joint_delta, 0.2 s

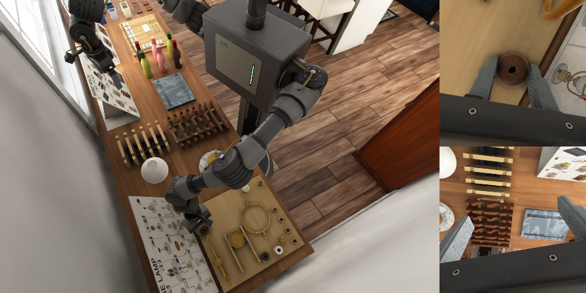R joints 140 40 -130 108 -75 33 149, 483 -345 419, 0 0 -100, 0 -100 0, 110. L joints 82 4 -133 56 -68 1 55, 595 262 28, 3 41 -91, 100 -7 0, 39. Torso joints 821. Base. Camera 678 430 1079, -36 -33 -87, -69 72 0

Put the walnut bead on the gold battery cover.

R500500500501500500501500 L517511510533488493513490
